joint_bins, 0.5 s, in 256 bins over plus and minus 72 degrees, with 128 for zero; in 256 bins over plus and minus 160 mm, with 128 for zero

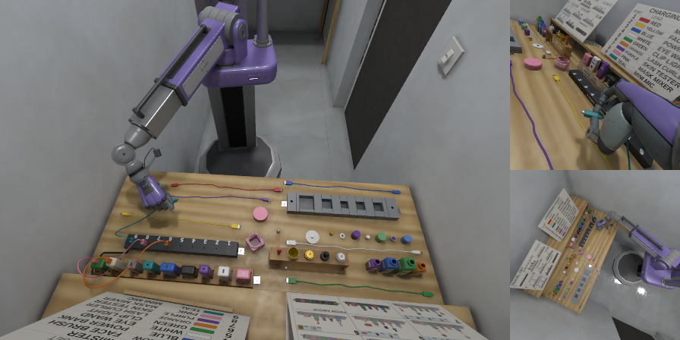R joints 34 78 140 47 -69 -65, 653 -230 92, 1 29 -96, 92 36 12, 0, tips 18 37 104, 21 56 104, 7 32 72, -8 28 66, -17 31 58. Torso joints 692. Base. Camera 1066 45 891, -55 3 -83, 9 100 -2

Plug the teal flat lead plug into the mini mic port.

126 139 136 132 132 79 1 129 133 125 129 125 126 128 128 128 128 129 127 128 128 128 128 128 128 128
